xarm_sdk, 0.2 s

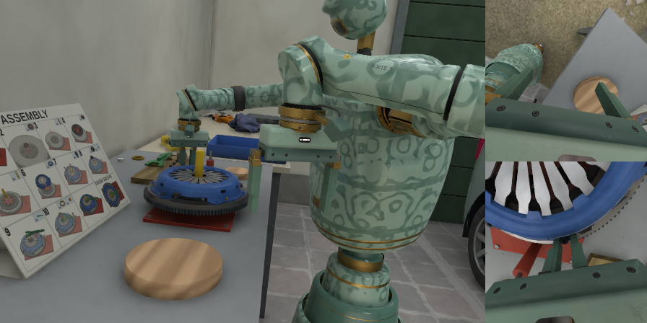R 484 -234 82, 0 1 -100, 99 16 0, 16. L 375 363 191, 1 1 -100, 100 3 1, 110. Base. Camera 589 903 386, -23 -95 -23, -97 22 9
right.set_servo_cartesian([484.1, -234.2, 82.2, -179.9, -0.5, 99.3])
right.set_gripper_position(126)
left.set_servo_cartesian([375.1, 362.8, 191.0, 179.6, -0.4, 91.8])
left.set_gripper_position(850)
base.move(0.0, 0.0, 0.0)

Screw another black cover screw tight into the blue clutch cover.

right.set_servo_cartesian([477.7, -234.0, 82.0, -180.4, -0.6, 99.1])
right.set_gripper_position(119)
left.set_servo_cartesian([376.2, 363.9, 190.2, 179.7, -0.3, 91.8])
base.move(0.1, 0.1, 0.1)
